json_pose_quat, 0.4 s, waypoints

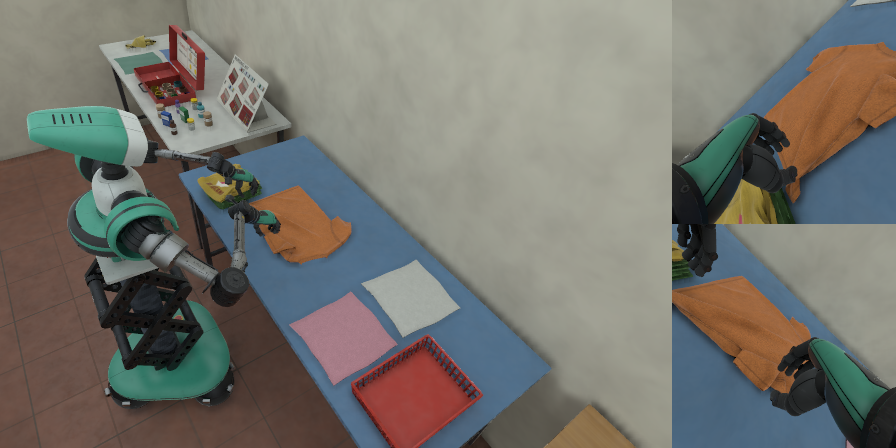R 467 -112 142, 5 1 -100, 99 15 5, 31, tips 15 24 125, 21 70 126, 4 70 126, -13 70 122, -28 72 110. L 504 128 141, 5 0 -100, -99 13 -5, 31, tips 15 -24 124, 21 -70 125, 4 -70 125, -13 -70 121, -28 -73 109. Base. Camera -51 -1226 1395, 44 56 -70, 83 -56 7
{"right": {"position": [0.467, -0.112, 0.142], "rotation": [0.017, 0.653, 0.757, 0.018], "gripper": 0.031, "thumb": [0.015, 0.024, 0.125], "index": [0.021, 0.070, 0.126], "middle": [0.004, 0.070, 0.126], "ring": [-0.013, 0.070, 0.122], "little": [-0.028, 0.072, 0.110]}, "left": {"position": [0.504, 0.128, 0.141], "rotation": [0.018, -0.659, 0.752, -0.017], "gripper": 0.031, "thumb": [0.015, -0.024, 0.124], "index": [0.021, -0.070, 0.125], "middle": [0.004, -0.070, 0.125], "ring": [-0.013, -0.070, 0.121], "little": [-0.028, -0.073, 0.109]}, "base": [0.000, 0.000, 0.000]}

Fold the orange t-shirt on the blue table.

{"right": {"position": [0.491, -0.104, 0.018], "rotation": [0.045, 0.719, 0.692, 0.050], "index": [0.021, 0.069, 0.126], "middle": [0.004, 0.071, 0.126], "little": [-0.027, 0.073, 0.110]}, "left": {"position": [0.517, 0.130, 0.013], "rotation": [0.028, -0.671, 0.741, -0.028], "index": [0.021, -0.070, 0.126]}, "base": [0.000, 0.000, -0.001]}
